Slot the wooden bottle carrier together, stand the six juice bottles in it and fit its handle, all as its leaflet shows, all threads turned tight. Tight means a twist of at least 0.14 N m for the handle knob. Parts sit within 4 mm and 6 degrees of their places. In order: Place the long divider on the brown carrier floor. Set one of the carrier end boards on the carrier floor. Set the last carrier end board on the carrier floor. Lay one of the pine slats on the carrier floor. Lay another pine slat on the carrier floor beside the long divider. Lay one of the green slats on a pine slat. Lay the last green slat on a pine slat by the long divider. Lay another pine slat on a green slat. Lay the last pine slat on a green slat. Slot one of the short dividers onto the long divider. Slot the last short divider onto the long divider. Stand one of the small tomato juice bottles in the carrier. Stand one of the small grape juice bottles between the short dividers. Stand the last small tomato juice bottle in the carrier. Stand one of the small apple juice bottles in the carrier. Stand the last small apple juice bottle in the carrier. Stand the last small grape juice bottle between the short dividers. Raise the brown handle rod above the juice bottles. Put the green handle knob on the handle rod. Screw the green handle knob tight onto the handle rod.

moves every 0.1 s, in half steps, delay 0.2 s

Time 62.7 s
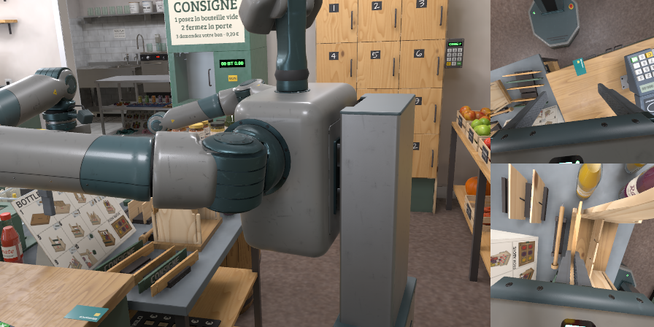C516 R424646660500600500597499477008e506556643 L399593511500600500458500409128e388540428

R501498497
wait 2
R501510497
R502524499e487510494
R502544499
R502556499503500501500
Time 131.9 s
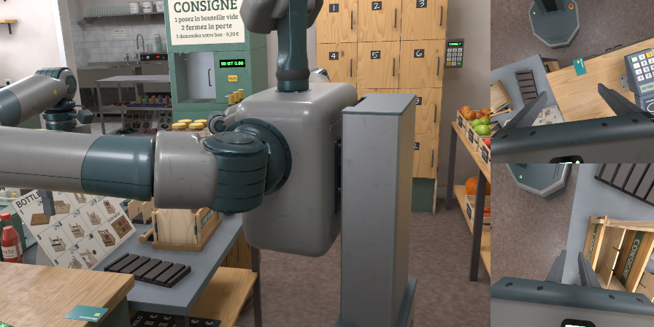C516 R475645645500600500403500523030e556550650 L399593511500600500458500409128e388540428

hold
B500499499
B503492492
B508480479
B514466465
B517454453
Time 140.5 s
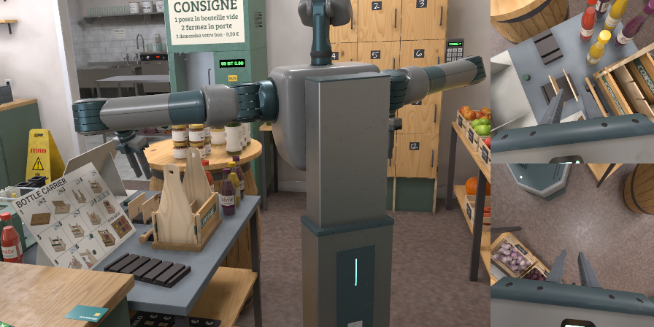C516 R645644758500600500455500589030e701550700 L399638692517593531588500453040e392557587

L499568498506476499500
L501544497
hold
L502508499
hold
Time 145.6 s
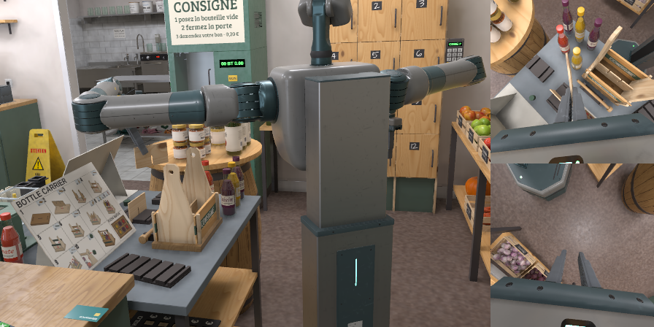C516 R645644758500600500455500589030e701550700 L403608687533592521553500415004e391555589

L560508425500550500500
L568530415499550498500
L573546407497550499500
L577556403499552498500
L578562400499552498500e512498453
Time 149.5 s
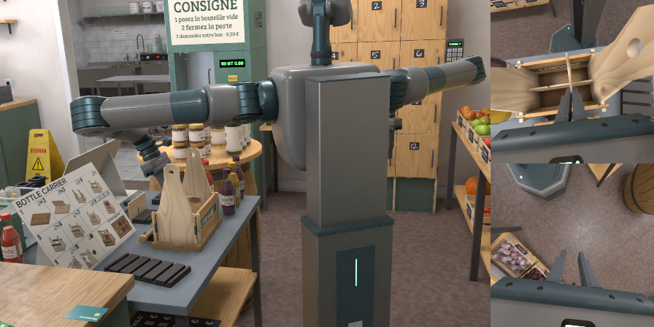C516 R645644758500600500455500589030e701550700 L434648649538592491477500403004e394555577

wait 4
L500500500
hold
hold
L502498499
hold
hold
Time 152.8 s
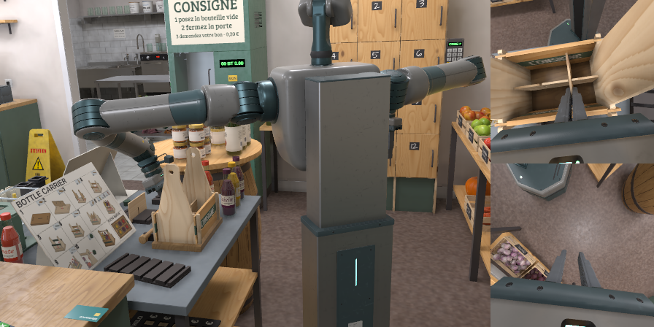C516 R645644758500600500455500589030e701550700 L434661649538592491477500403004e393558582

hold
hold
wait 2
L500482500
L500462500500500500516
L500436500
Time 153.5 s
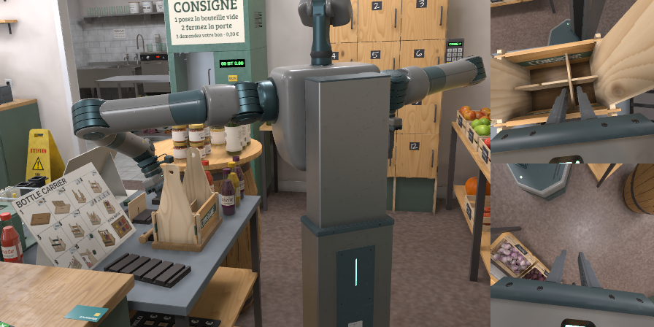C516 R645644758500600500455500589030e701550700 L434661649538592491477500403024e393558582

L500414500
L496394505501496502500
L491386512501490506500
L479410531502478511500
L468444547503468517500
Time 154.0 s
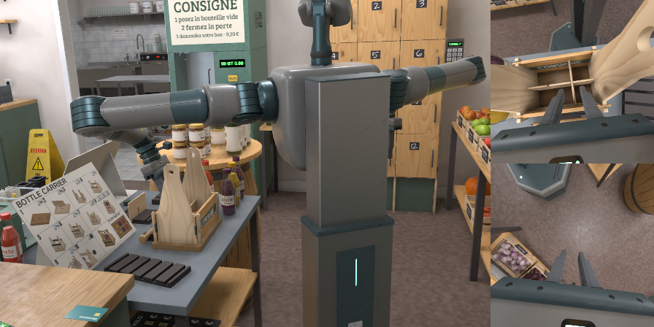C516 R645644758500600500455500589030e701550700 L433645650537593492479500402040e395554576

L459480560502460520500
L452500564502458522500
L450510565500456523500
L450512565500456523500
L452512564498456524500
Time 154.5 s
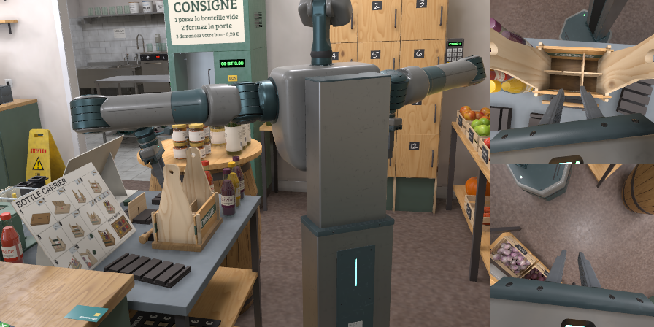C516 R645644758500600500455500589030e701550700 L425639661526597501503500400040e394554579

L453512561497456523500
L453512561496456524500
L453512561494454522500
L452512559493456523500e488520577
L451512558490456522500e489516583
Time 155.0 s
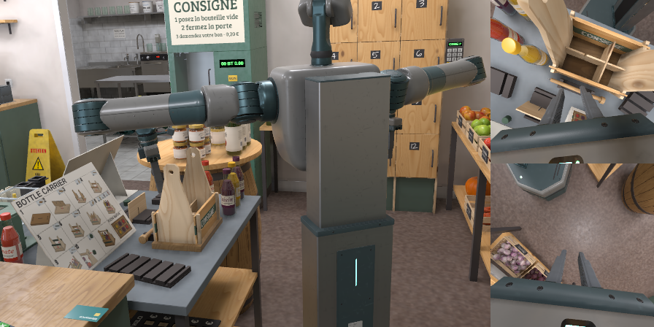C516 R645644758500600500455500589030e701550700 L415642673510599503533500406040e391558589

L452510557490456522500
L453510558490456522500
L454510556487456522500
L454510556486456520500
L454510556485456518500
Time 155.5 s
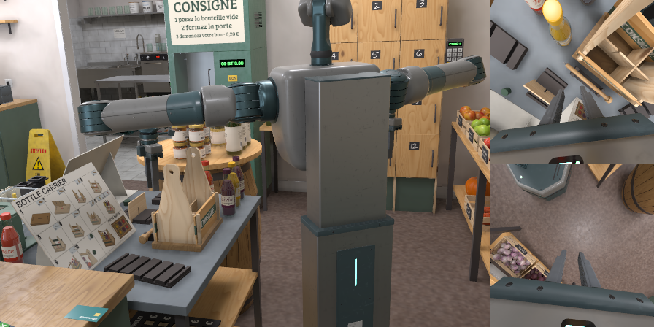C516 R645644758500600500455500589030e701550700 L406644685496600497560500420040e390561606

L454510556484456519500
L456510554482456517500
L457510553481456516500
L457510553480456514500
L459508552480456514500
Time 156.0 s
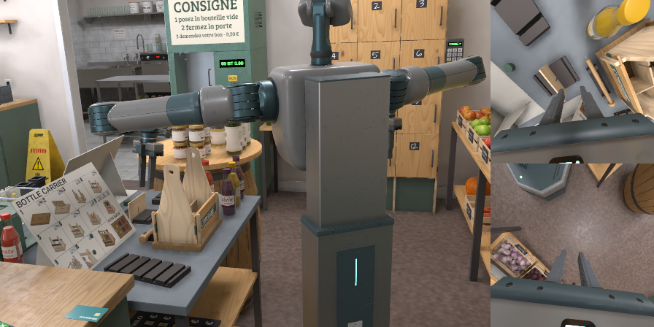C516 R645644758500600500455500589030e701550700 L397647696488598482581500442040e392565625

L459508552479456512500
L463510550481458511500
L470520539485468509500
L480530526490478506500
L490526511
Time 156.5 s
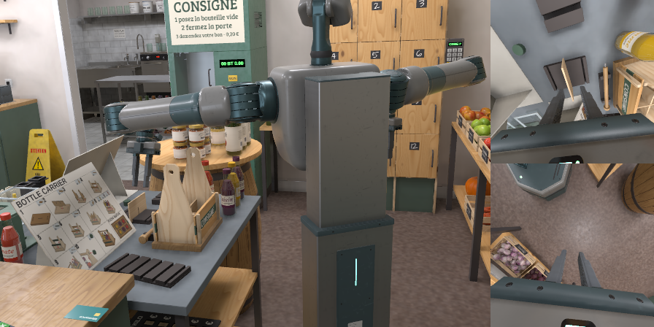C516 R645645758500600500455500589030e701550700 L389649707489593465595500468040e398569646

hold
hold
hold
hold
hold
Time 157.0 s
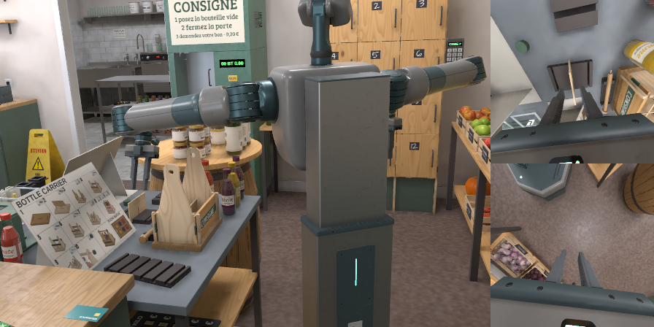C516 R645644758500600500455500589030e702550699 L388653708489592463596500472040e400571650

hold
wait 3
L501514497
L501532497
L501554497
L501566497
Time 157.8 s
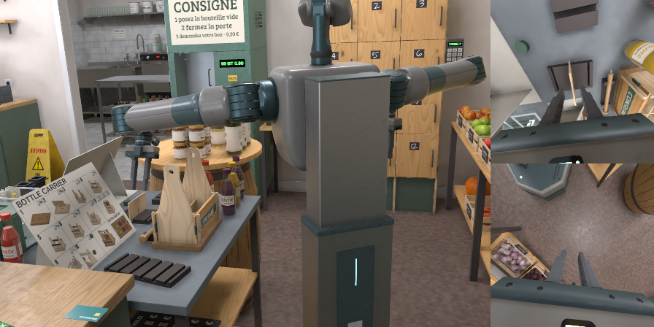C516 R645644758500600500455500589030e702550700 L388654708489592463596500472040e400572650

L502560499
L501546497
hold
hold
hold
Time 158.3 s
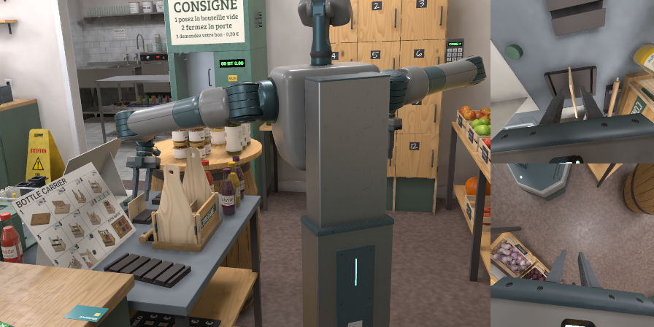C516 R645645758500600500455500589030e702550700 L388665708489592462596500472040e402577652

hold
L502500499500500500460
hold
hold
hold
L499498498
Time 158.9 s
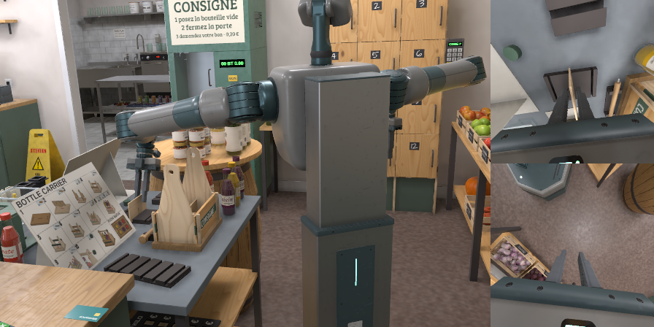C516 R645644758500600500455500589030e702550700 L388666708489592462596500472004e402577652

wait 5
L501498497
hold
hold
L500484496
L500470496
L505450492502496499500
L513436487500488500500
L523430477500474500500
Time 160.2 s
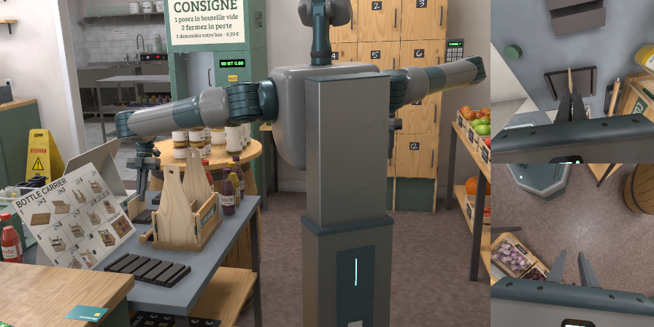C516 R645644758500600500455500589030e702550700 L388663708489592463596500472004e401576651

L534428468500462500500e484470473
L542430461499456498500e482470466
L544430457499452498500e482472462
L546432456499450498500e482472462
L547432458499450498500e484478461
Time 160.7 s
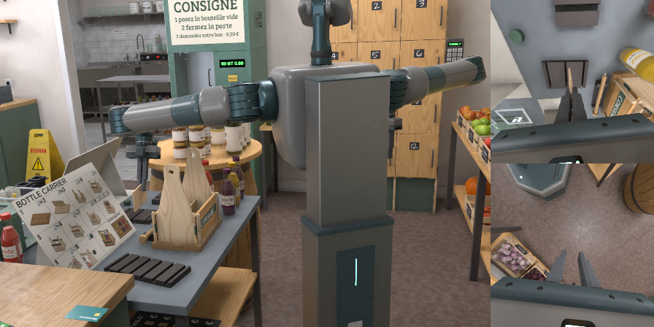C516 R645644758500600500455500589030e701550700 L393650703496592462600501492004e397570644

L547432458499450498500e483478456
L548432460499450498500
L547434458499450498500
L547434458499450498500
L547438458499450498500
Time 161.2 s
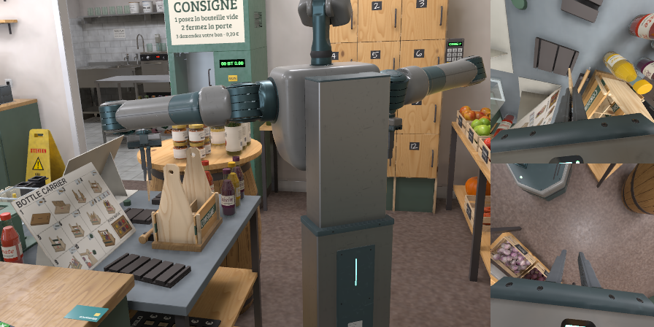C516 R645645758500600500455500589030e701550700 L402637695509592463597501525004e394565634

L549444457499450498500
L552452455499450498500
L554460454499450498500
L557470452499450498500
L556478450499450498500
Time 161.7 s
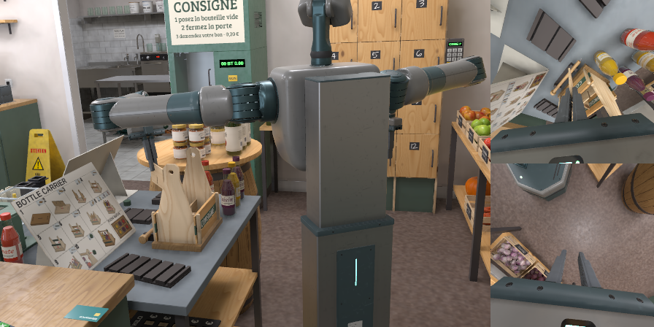C516 R645644758500600500455500589030e701550700 L412626687521592468583500556004e391561622

L559488446499450498500
L560494445501450497500
L562502444501450497500
L564506443501450497500
L564510443499452498500
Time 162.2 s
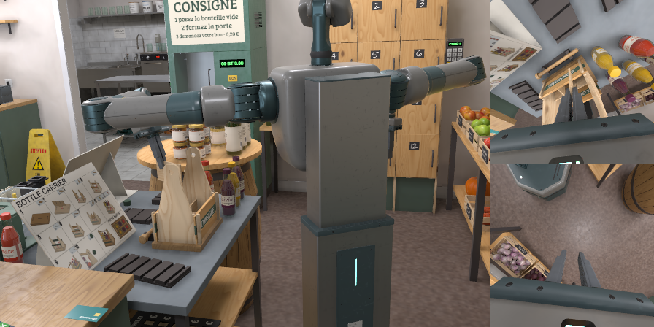C516 R645644758500600500455500589030e701550700 L423623678531592477559500581004e390559607

L562514444499452498500
L555526451499458498500
L544538460501466497500
L528546474502478499500
L515544486
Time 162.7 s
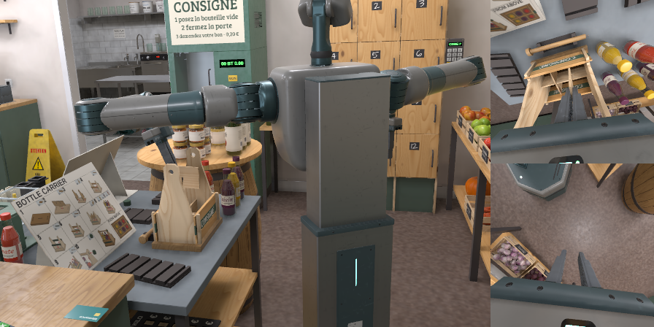C516 R645644758500600500455500589030e701550700 L435626667537592488530500595004e391557591

L506530494500496500500
hold
hold
L501502497
hold
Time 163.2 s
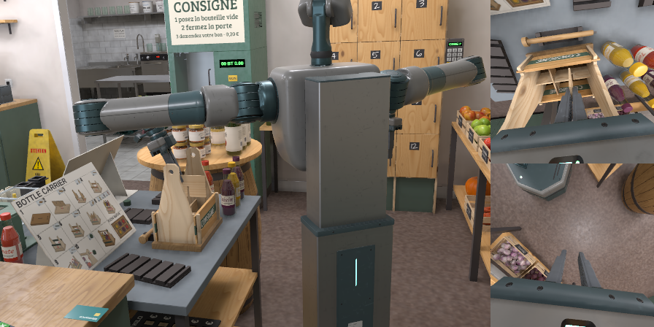C516 R645644758500600500455500589030e701550700 L437633665538592491524500597004e391558590

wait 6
L502498499
L504502502
L504504502500498500500
L504510502
L500512500
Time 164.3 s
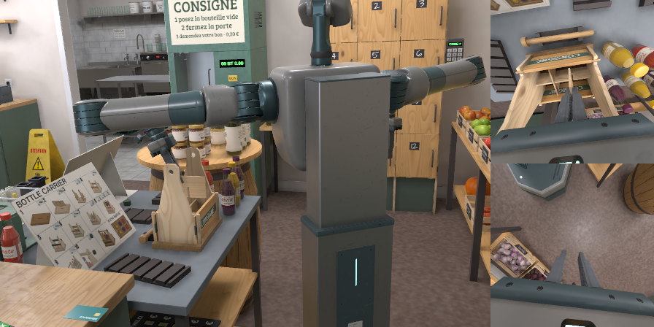C516 R645644758500600500455500589030e701550700 L438634665538592491524500597004e391558590

L502514499
L501514497
L502510499
hold
L499502498
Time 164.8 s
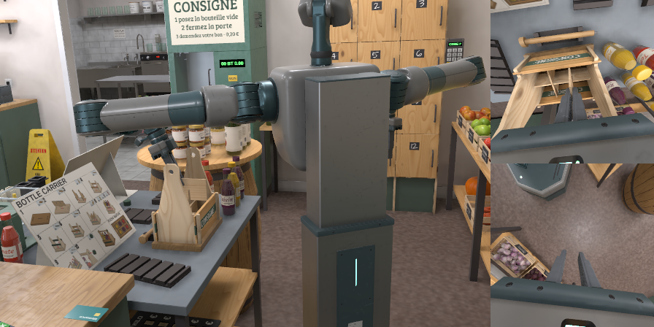C516 R645644758500600500455500589030e701550700 L438637666538592491523500597004e391558591

hold
hold
hold
L502512499
L502528499
L502546499
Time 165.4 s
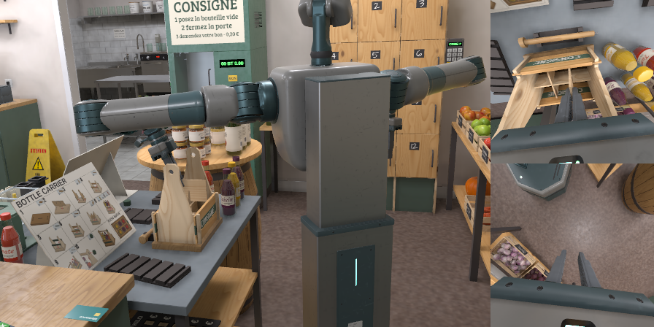C516 R645644758500600500455500589030e701550700 L438637666538592491523500597004e391559591

L501558497
L501558497
L501552497
L500534500
hold
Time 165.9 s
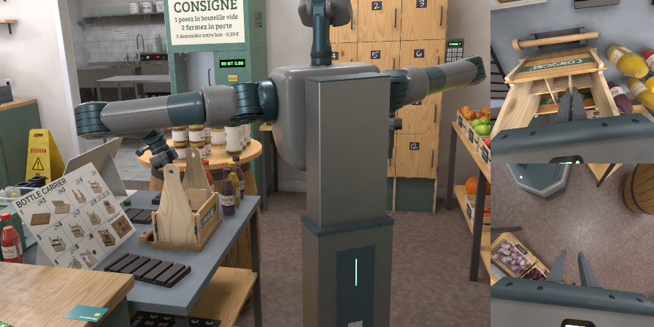C516 R645644758500600500455500589030e701550700 L438648666538592491523500597004e391561593

hold
L501500497
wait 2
L501502497498502501500
L501506497
L501510497
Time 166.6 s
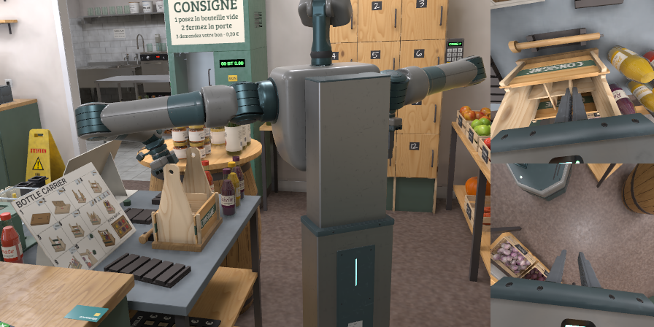C516 R645644758500600500455500589030e701550700 L438650666538592491523500597004e391562594

L501512497
L501514497
L501514497
hold
hold
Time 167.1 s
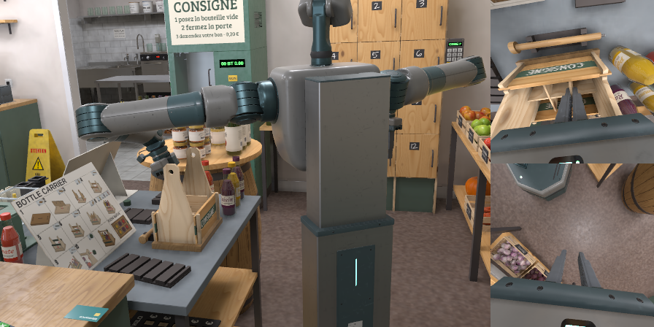C516 R645644758500600500455500589030e701550700 L438652665538592490524501597004e391562595

hold
hold
L499506498
L500516500
L500530500
L500536500
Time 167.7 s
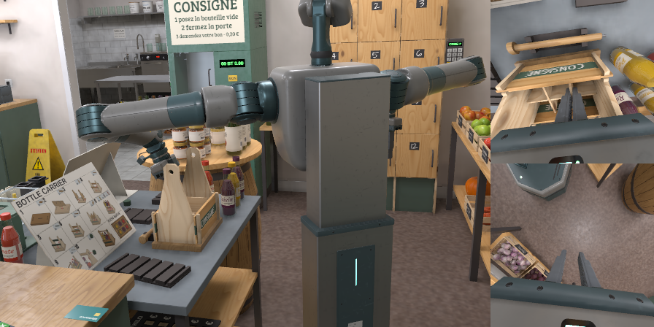C516 R645644758500600500455500589030e701550700 L438654665538592490524501597004e391563595

L500536500
L499532498503498501500e499502510
L499520498
hold
L499502498500500500500
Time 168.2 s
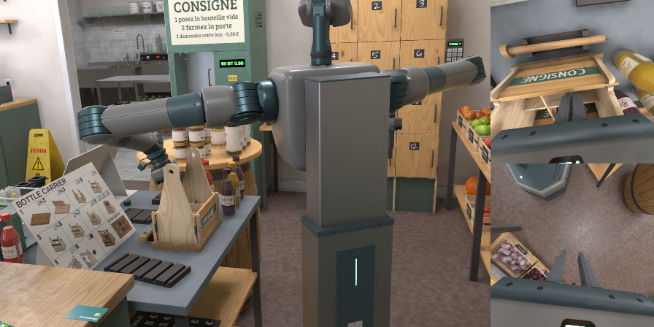C516 R645644758500600500455500589030e701550700 L438661666538592490523501597004e391564597

hold
hold
hold
L501500497501500502520
hold
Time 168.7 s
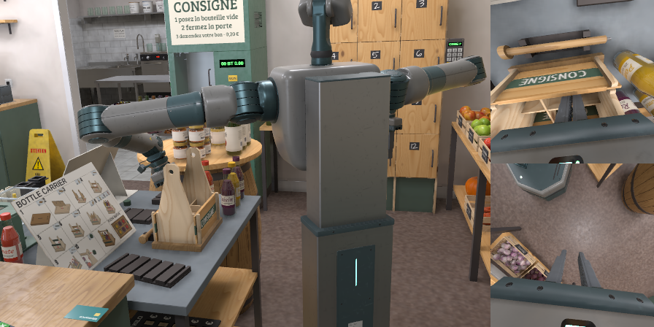C516 R645645758500600500455500589030e701550700 L438662666538592491523500597004e391564597

hold
L502500499500500500500
hold
hold
hold
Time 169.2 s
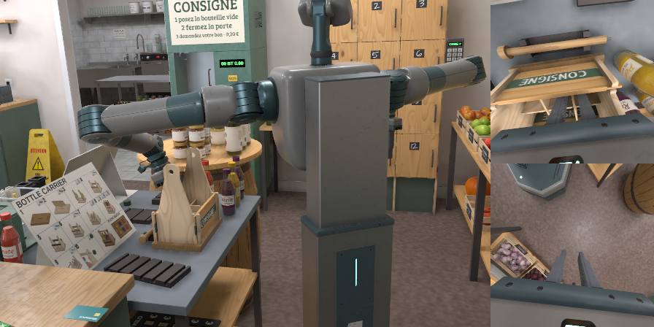C516 R645644758500600500455500589030e701550700 L438662666538592491523500597024e391564597

L499484498
L499468498
L499446498
L499432498
L490414503
L477404509
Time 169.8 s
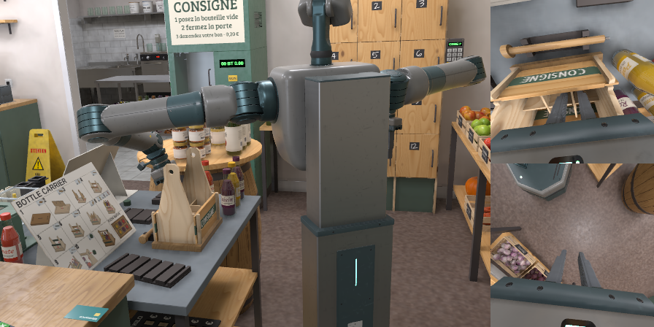C516 R645644758500600500455500589030e701550700 L437657666538592491523500597024e391562595

L451408523
L427422534
L409436543
L404444546
L411450542
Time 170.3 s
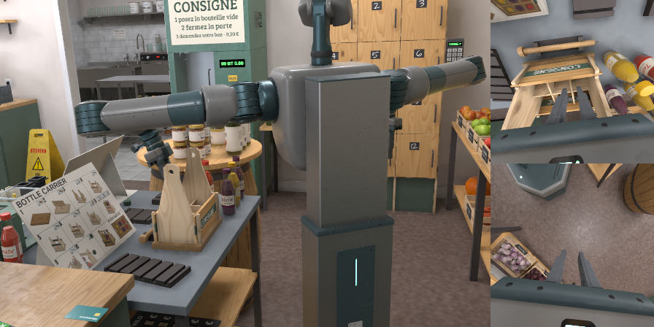C516 R645644758500600500455500589030e701550700 L430640670538592491523500597024e391559594

L425458534
L451472523
hold
hold
hold
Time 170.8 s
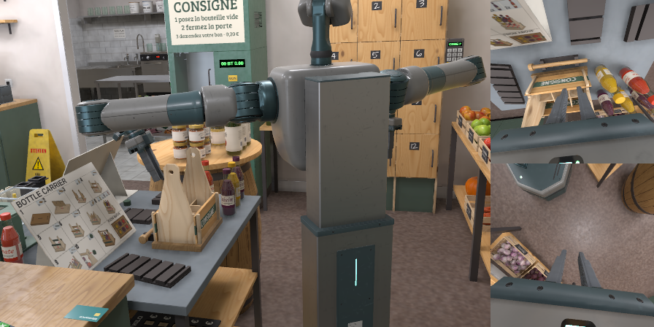C516 R645644758500600500455500589030e701550700 L414632677538592491523500597024e390559599

hold
B499500500
B494503498
B484508494
B472515489
